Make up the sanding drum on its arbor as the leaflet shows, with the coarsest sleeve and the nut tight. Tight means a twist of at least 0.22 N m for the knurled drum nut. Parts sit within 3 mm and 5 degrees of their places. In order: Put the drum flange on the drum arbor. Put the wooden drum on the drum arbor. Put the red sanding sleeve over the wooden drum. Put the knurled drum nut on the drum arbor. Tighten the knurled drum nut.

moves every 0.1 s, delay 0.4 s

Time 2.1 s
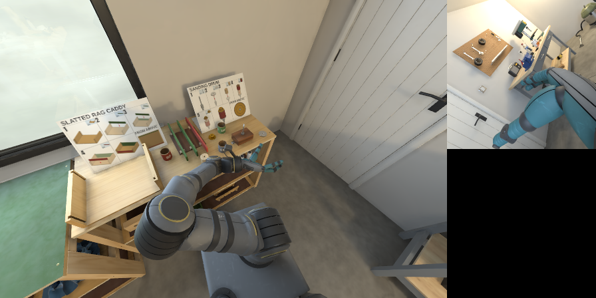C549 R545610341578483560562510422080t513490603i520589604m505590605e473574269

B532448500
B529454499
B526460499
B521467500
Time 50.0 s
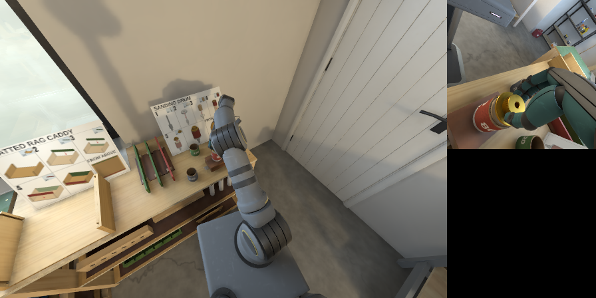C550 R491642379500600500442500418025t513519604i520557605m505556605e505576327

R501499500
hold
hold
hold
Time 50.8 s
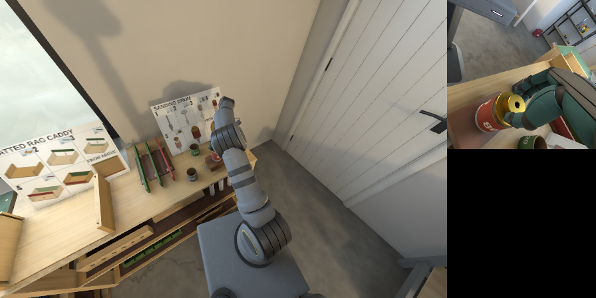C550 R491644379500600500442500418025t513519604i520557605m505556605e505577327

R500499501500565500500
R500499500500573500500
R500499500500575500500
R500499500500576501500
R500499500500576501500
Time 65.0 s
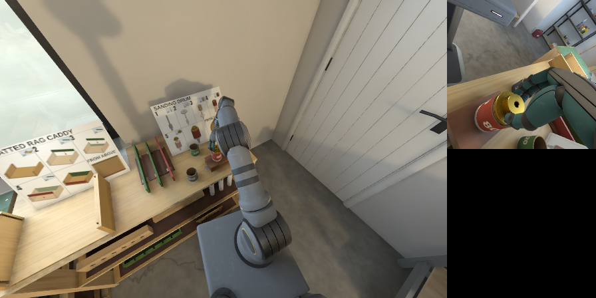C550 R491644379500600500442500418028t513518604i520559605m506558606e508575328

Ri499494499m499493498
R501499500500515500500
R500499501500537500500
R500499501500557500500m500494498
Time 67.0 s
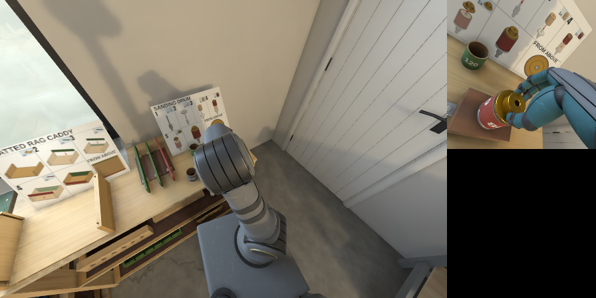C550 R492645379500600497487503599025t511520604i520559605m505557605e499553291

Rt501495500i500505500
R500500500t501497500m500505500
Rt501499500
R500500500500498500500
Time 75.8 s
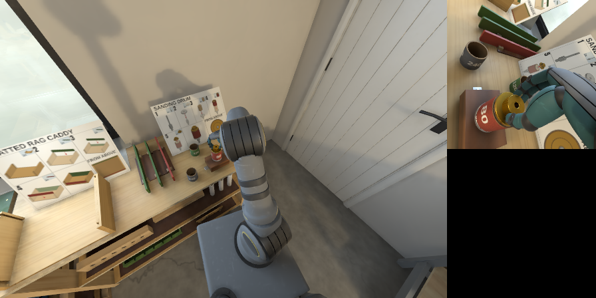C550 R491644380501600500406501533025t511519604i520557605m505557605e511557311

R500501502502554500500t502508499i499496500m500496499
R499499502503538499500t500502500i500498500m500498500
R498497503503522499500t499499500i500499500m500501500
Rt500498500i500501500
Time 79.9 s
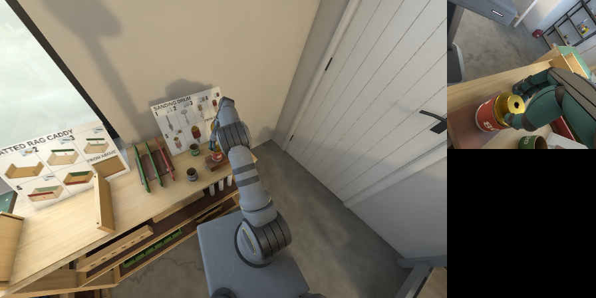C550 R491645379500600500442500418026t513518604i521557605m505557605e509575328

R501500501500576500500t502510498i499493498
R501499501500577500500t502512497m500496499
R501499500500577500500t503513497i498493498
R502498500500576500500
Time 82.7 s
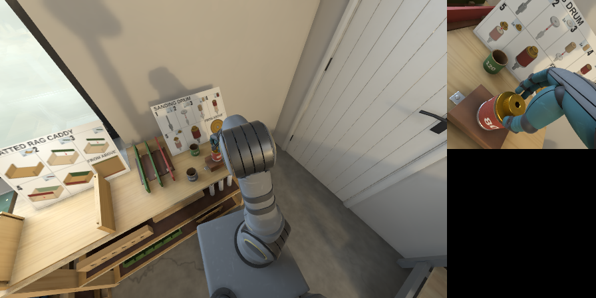C550 R491645380502600498438502579040t513513604i520566606m506566605e511550298

R502502499499434501500
R502502498499434500500
R502502499499434500500
R502502499499434500500
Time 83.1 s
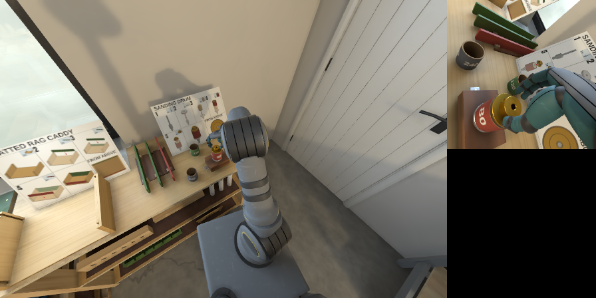C550 R491644380501600501402501519040t513513604i520566606m506566605e512556309

R501502499499442500500t500505500i500495500m500496500
R501501499499462500500i500494500m500495500
Ri500494500
R501500500499494500500t500504500i500494500m500495500
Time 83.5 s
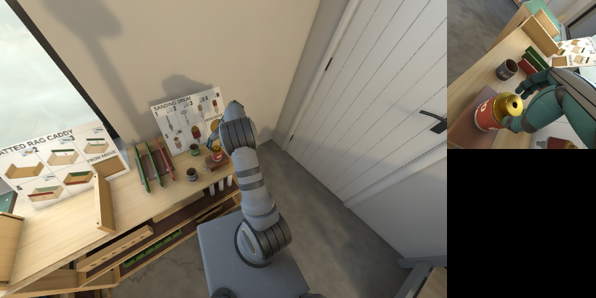C550 R491644380501600501414501449040t513513604i520566606m506566605e510566322

Ri500494500m500495500
Rt500503500i500498499m500495500
Rt499500500i499498499m499500500
Rt500505499i499496499m499499499
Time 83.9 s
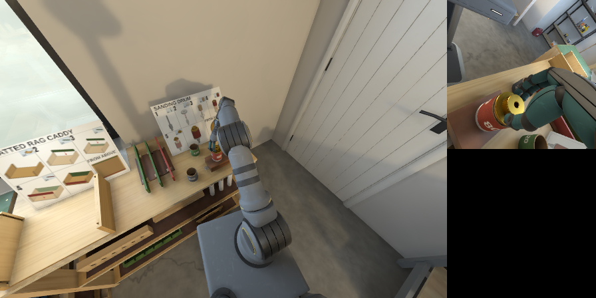C550 R491644379500600500442500418030t513517604i520560606m506561605e509575328

Rt501509498i499494499m500497499
hold
Ri499494499
R500500500500509500500t500509499i499493499m500496499
R500500500500530500500
R500500500500552500500
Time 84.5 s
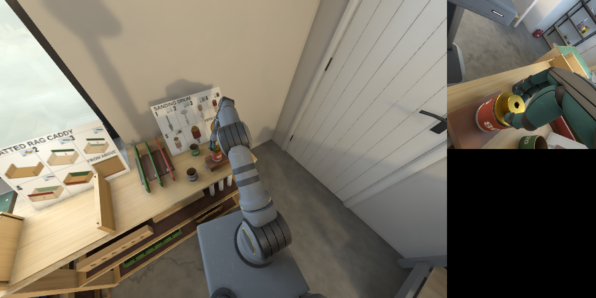C550 R491645380500600499442500418026t513519604i520557605m505558605e509576328

R500500501500567500500t502510498
R500500501500573500500
R500500501500575500500t503512497
R501499501500576500500i499493498m499496498
R501499501500576500500
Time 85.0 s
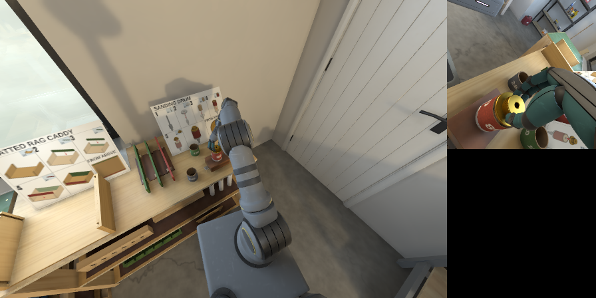C550 R491645380500600500424500434025t511519605i520557606m506557605e510571326

R502499501500576500500m500496499
R502499500500575500500
R502500499500572500500
R502501499501567499500
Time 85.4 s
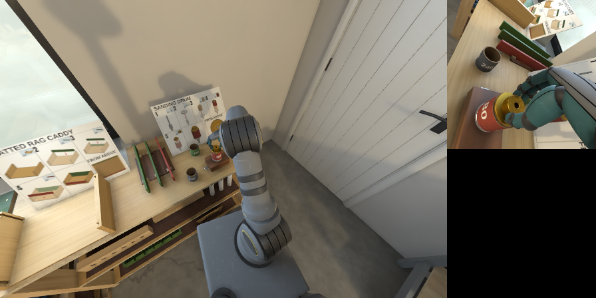C550 R491645380501600500400501509025t512519604i520557606m505557605e511559313

R501502500501561499500
R500500502502549499500t502506499i499496499m500498499
R499498503503531500500t500500501i500499500m500499500
Rt500498500i499500500m500501500
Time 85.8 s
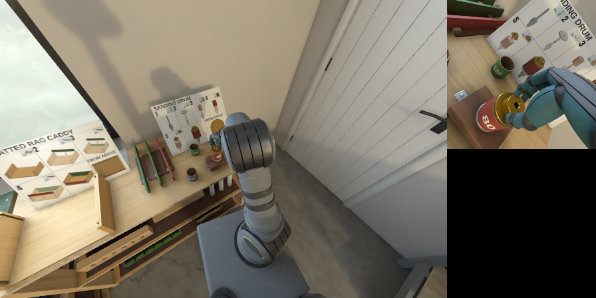C550 R491645380501600498439502579025t512519604i521557606m505557605e512551299

Rt500498500i500501500
Rt500498500i500502500m500502500
R500499501500500499500t500498500i500503500m500503500
Rt501495500i500508500m500507500
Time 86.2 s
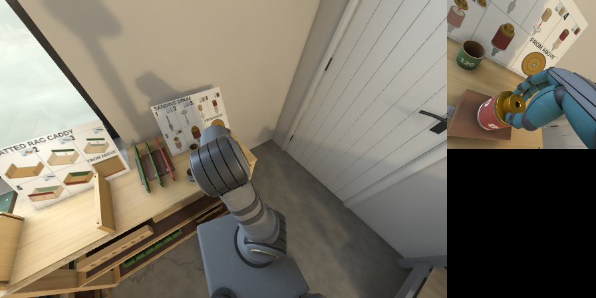C550 R492645380500600498492502600026t512519604i521557606m505557605e498554290

hold
Rt501498500i499504500
hold
R500501500500493500500
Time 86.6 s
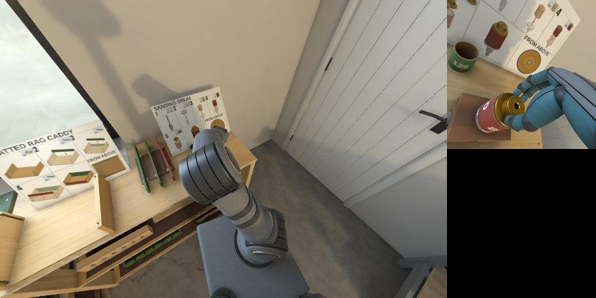C550 R492645380500600500497500600030t511516605i521559606m505559605e495555289

R500501500499477500500e538485517
R501500500499461500500
R501496501500448501500
R500493502501440501500
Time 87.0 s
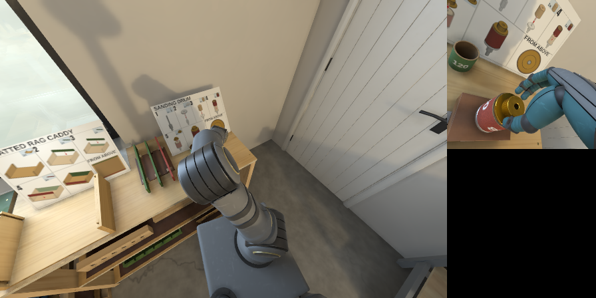C550 R492645380500600500496500600041t512512604i520566606m505565605e495555289

R499492502502436502500
R499494502502434502500
R499496501501434502500
R500499500500433502500
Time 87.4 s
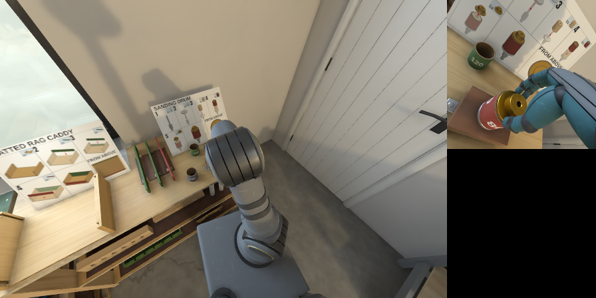C550 R492646380501600497465503594041t512512604i520566606m505566605e508551295

R501500499499434501500
R502502499499434501500
R502502498499434501500
R502503499499434501500
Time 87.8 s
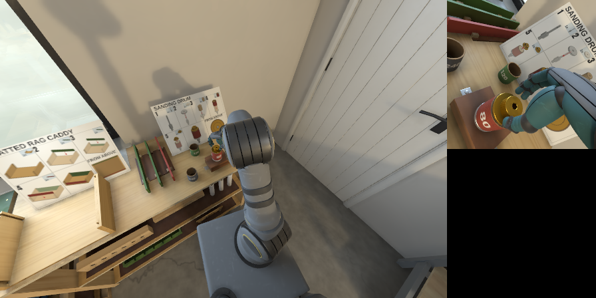C550 R491644380502600500413501549041t512512604i520566606m505566605e512553305

R502502499499434500500
R502502499499438500500t500504500i500496499m500498500
R501501499499456500500t500506500i500494499m500495500
Rt500506500i500495500
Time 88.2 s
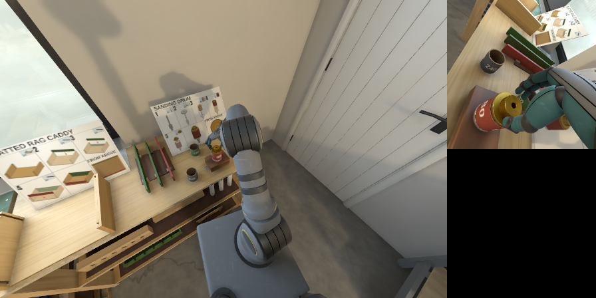C550 R491644380501600501402501479041t512512604i520566606m505566605e511563318

Rt500505500i500496500m500496500
Rt500504500i500496500m500496500
Rt500499500i500495500m500496500
Ri500501500m500496500
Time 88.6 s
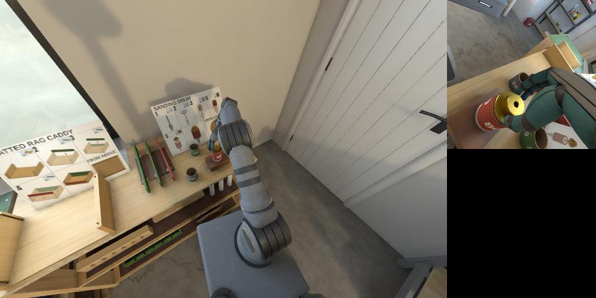C550 R491645380500600500436500423035t512515604i520562605m505564605e509574327

Rt500502500i500499500m500501500
Rt501508499i500498500m500499500
Rt501512498i500495499m500498499
Rt501510498m500496499
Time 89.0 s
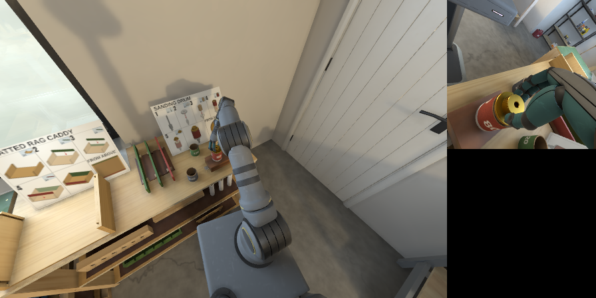C550 R491645379500600500443500418028t512518605i520558606m505558605e509575328

R500500500500504500500i499494499m500495499
R500500500500523500500t501509498
R500500500500546500500
R500500501500564500500
R500500501500572500500
R500500501500575500500t502511498
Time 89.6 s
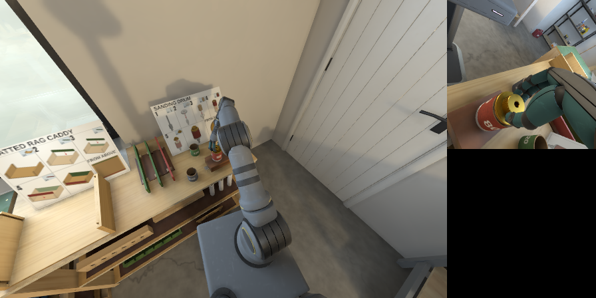C550 R491645380500600500442500419026t512520605i520558605m506558605e509575328

R501499501500576500500t502512497
R501499501500576500500t502514497i499494498m499496498
R501499501500576500500m499495498
R501499500500575500500
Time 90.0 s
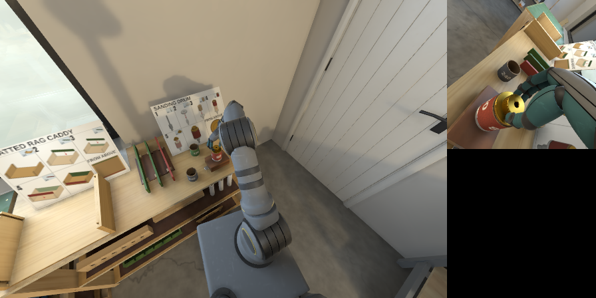C550 R491645380500600500412500453025t512519604i520558606m506557605e510566321

R502499500500574500500
R502500499500568500500t503514497
R501502500501562500500
R500501501502553500500t502510498i499496499m500497499
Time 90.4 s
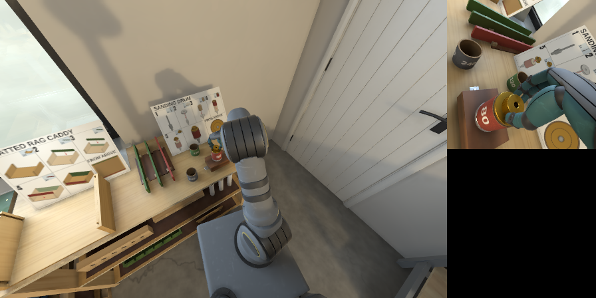C550 R491645380501600500410501543025t512519604i520557605m505557605e512554307

R499499502503537499500t500502500i500498500m500499500
Rt500499500i500499500m500501500
R498497503502508499500t500498500i500501500m500501500
Rt501498500i500502500m500502500
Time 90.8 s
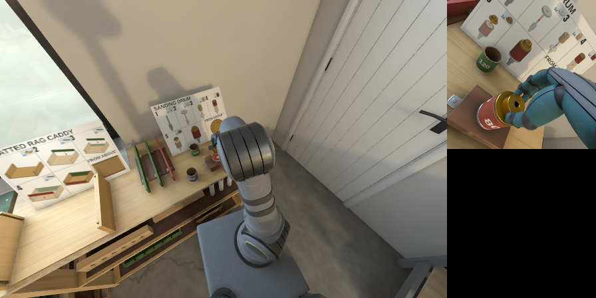C550 R492645380500600497465503594025t512520604i520558605m505557605e509550295

Rt501498500i500503500m500503500
Rt501495500i500506500m500506500
Rt501495500m500506500
Rt501497500
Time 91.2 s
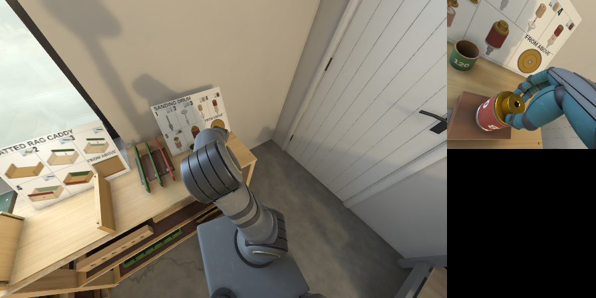C550 R492645380500600499496501600028t511518605i520559605m505558605e496555289

Rm501502500
R501501500500496500500t501501500
R501501500499482500500e532487514
R501500500499466500500e551482523
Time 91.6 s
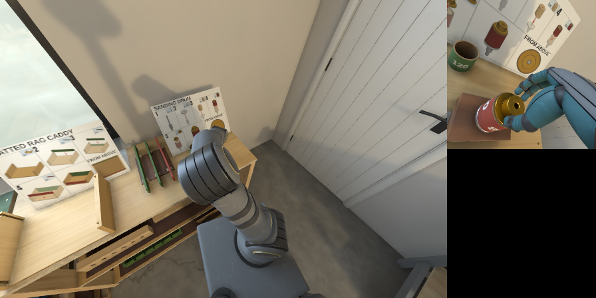C550 R492645380500600500497500600038t512513605i520564605m505564605e495555289

R501497501500451501500
R500494502501442501500
R499492502502437502500
R498494502502435502500
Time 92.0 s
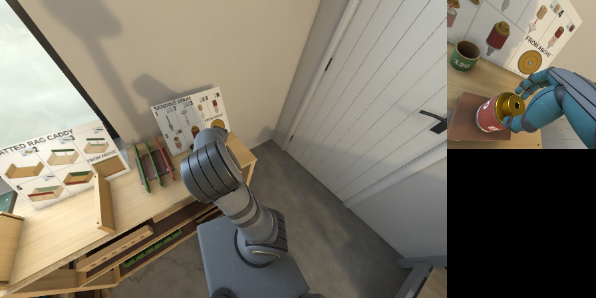C550 R492645380501600499492501600040t513513605i520565605m506566605e498554290

R499496501501434502500
R500498500500433502500
R501500499499433501500
R502502498499433501500
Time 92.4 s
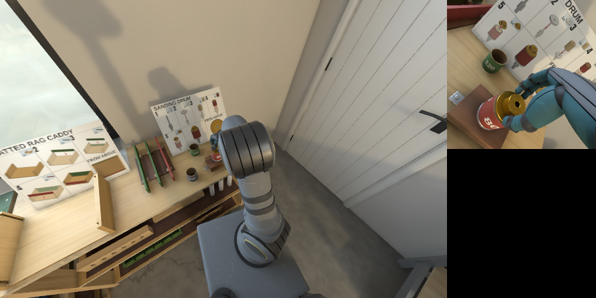C550 R491645380502600498440502580040t513513605i520565605m506566605e511551299

R502503498499434500500
R502503499499434500500
R502503499499434500500
R502503499499435500500t500501500i500499500m500499500
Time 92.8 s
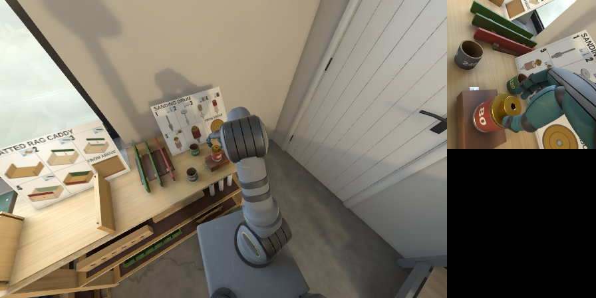C550 R491644380501600501402501521040t513513605i520565605m506566605e511557311

R502502499499450500500t500505500i500495500m500495500
hold
R501500500499488500500t500505500i500495500m500495500
Rt500505500i500495500m500495500
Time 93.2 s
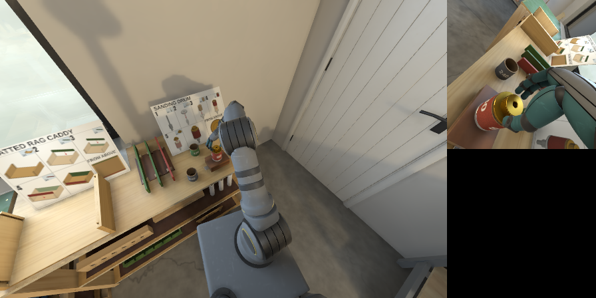C550 R491644380500600501413501450040t513513605i520565605m506566605e510568323

Rt500505500i500495500m500495500
Rt499500500i500499500m500495500
Rt500504499i499498499m500499499
Rt500509498i499496499m500498499
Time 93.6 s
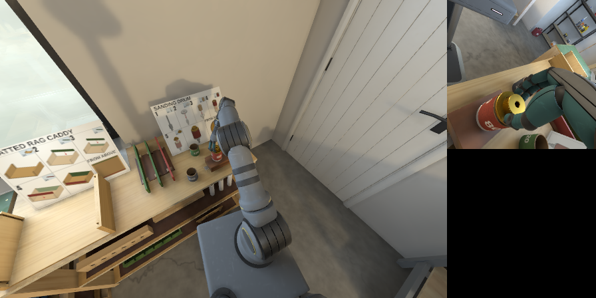C550 R492645380500600500442500419030t513518605i520561605m506561605e509575328

R500500500500501500500t501514496i499494498m499496498
R500499500500517500500t501513497
R500499500500539500500i499493498m500494498
R500499501500559500500
R500499501500570500500i499493499
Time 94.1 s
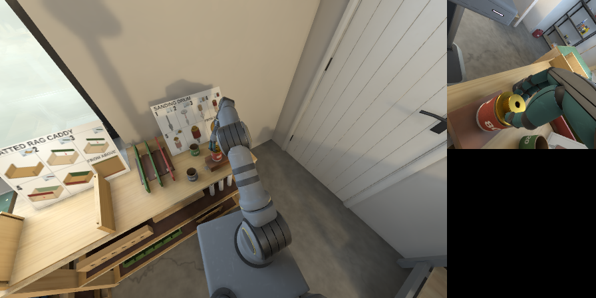C550 R492645380500600500442500418026t513520605i520559605m506559605e508576328

R500499501500575500500
R501499501500576500500
R501499501500576500500
R501498501500576500500
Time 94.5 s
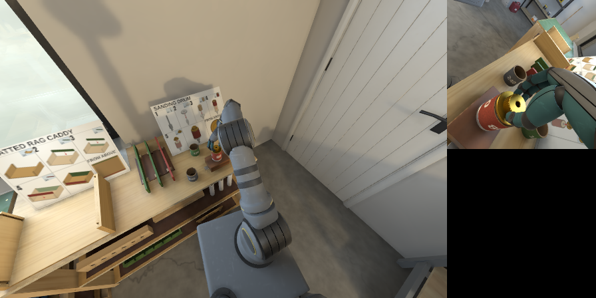C550 R491645380500600500415500448025t512521604i520558605m506558605e509571325

R502498500500576500500
R502499500500575500500
R502500500500570500500
R502501500501564500500
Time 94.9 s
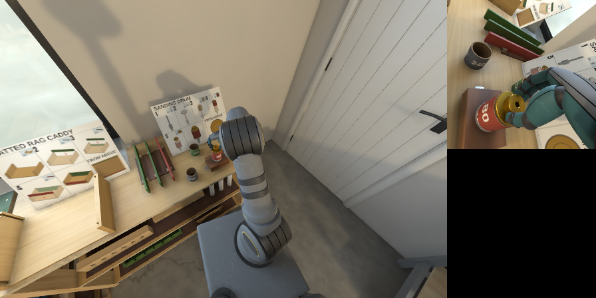C550 R491645380501600500404501527025t512520604i521558605m506558605e511558312

R501502501501557499500t503513497
R499500502502542499500
R499498502503525499500
hold
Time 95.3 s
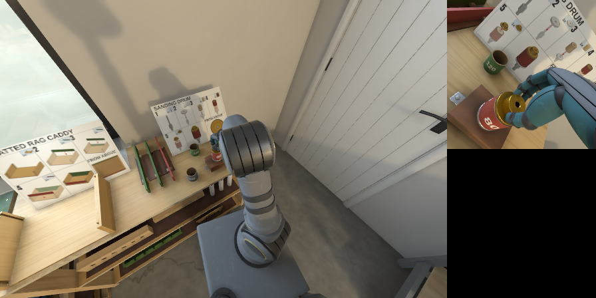C550 R492645380501600498445502584025t512520604i521558605m506558605e511551298

hold
R500499502
hold
R500499502t502511498m500496499
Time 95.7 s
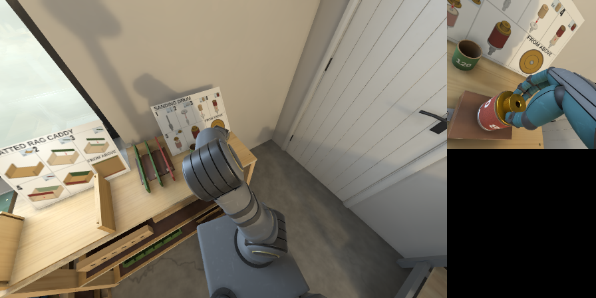C550 R492645380499600499495501600025t513520604i521558605m506558605e497554290

Rt501504499i499498499m500498499
Rt500499500i500501500m500501500
hold
Rt500499500i500502500m500502500
Rt500499500i500503500m500503500
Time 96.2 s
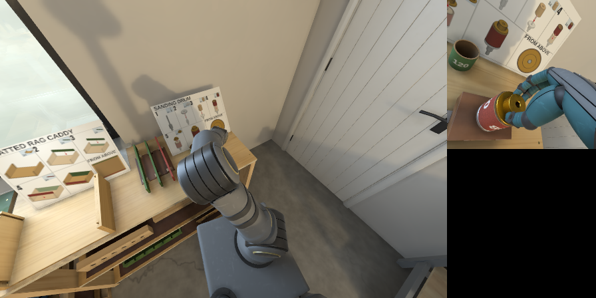C550 R492645380500600500497500600025t513520604i521558605m506558605e495555289

Rt500496500i500505500m500505500
Rt501495500i500506500m500505500
Rm500504500
Rt500498500
R501500500500499500500
R501501500499486500500
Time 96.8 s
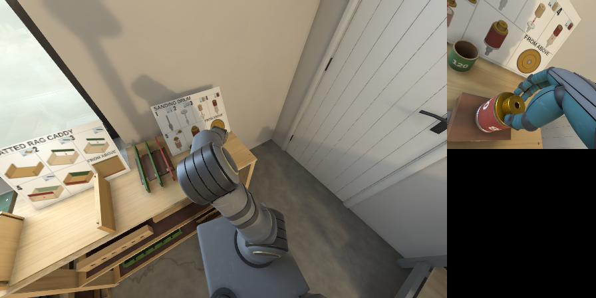C550 R492645380500600500497500600033t512516605i521562605m506561605e495555289

R501500500499470500500e548482521
R501497501499455500500
R500494501501444501500
R498493502502438501500m500501501
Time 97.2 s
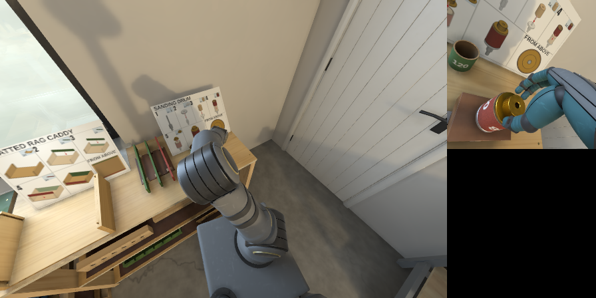C550 R492645380500600500496500600040t513512605i521566605m506565605e495555289

R499493502502435502500
R499495502501434502500
R500497500500434502500
R501499499499434501500
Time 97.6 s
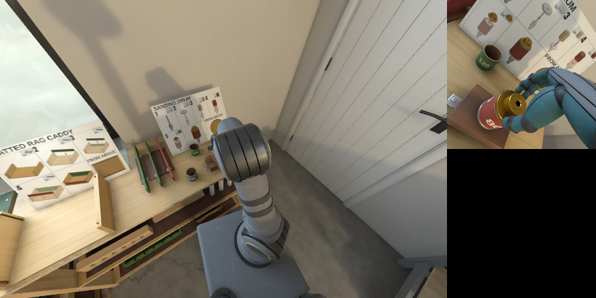C550 R492645380501600498452503587041t512512605i521566605m506565605e509551296

R502501498499433501500
R502502499499433500500
R502503499499434500500
R502502499499434500500
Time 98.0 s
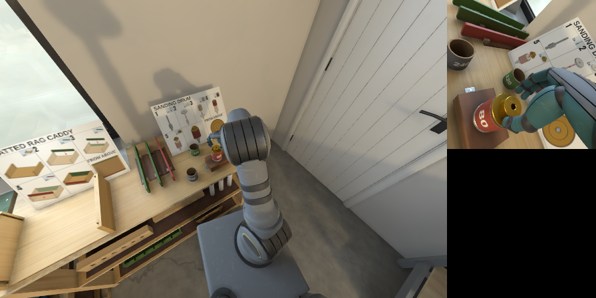C550 R491644380501600500410501543041t512512605i521566605m505566605e512554306

R502502499499435500500
R502502499499444500500t500505500i499495500m500495500
hold
Rt500505500i500495500m500495500
